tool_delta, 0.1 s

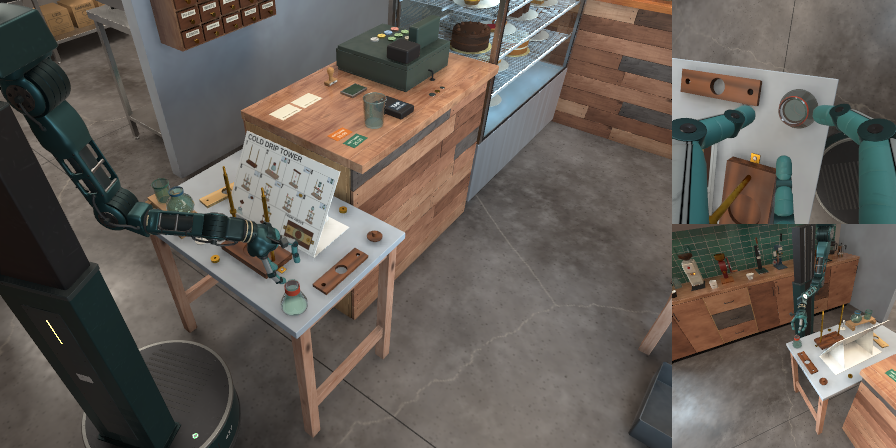R -176 1025 978, 42 91 -2, -81 36 -46, 67, tips 0 -42 152, 36 21 153, -36 21 153. Base. Camera 1181, -2 66 75, 100 3 0

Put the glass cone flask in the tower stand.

R505505517499501503501t500500500i501500500m499500500
